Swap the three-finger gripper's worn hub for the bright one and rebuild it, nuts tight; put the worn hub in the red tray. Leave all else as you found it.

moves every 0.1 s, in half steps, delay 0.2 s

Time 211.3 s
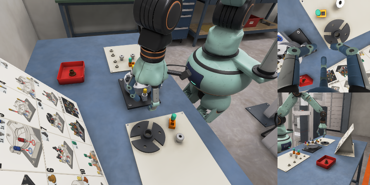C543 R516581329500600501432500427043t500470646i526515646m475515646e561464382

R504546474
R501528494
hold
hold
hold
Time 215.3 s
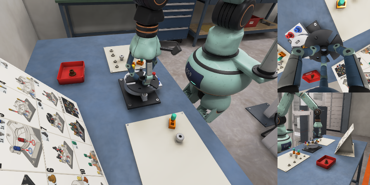C543 R512573355500600499431499428025t500480646i519510646m482510646e566456397

R492542543
R495542517
R499528506
hold
hold
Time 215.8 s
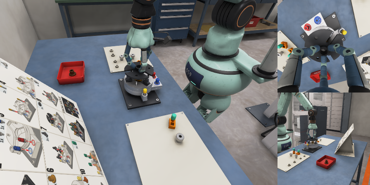C543 R509577373501600500432500427025t500480646i519510646m482510646e565455403

hold
hold
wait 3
R500504500
R500510500500498500500
R502514500
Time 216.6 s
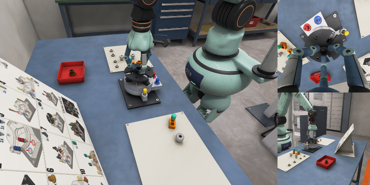C543 R509579373500600500432500427025t500480646i519510646m482510646e564456402

R502514500
R500514500500494500500
R500514500500488500500
R500510500500486502500
R500506500500490502500
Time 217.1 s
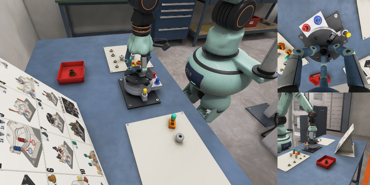C543 R509582373500600500433500425025t500480646i519510646m482510646e562457401

R500504500500504500500
R500502500500518500500i483488490m520491489
R500502500500526500500
R500504500500524500500
R500504500500506500500
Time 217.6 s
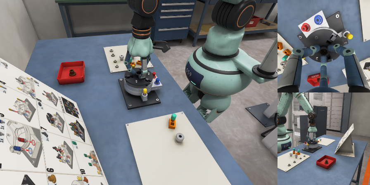C543 R509584373500600500434500425025t500480646i518510645m482510646e561457401

R500500500500484500500i481491490m518489490
R500500500500474500500
R500500500500476500500
R500502500500494500500
R500502500500516500500
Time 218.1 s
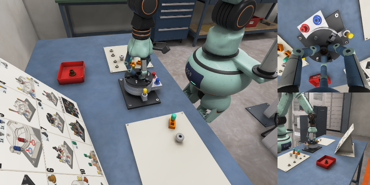C543 R509585373500600500434500425025t500480646i519510645m482510646e561458401

R500502500500526500500
R500502500500524500500
R500502500500504500500
R500502500500486500500
R500504500500486500500
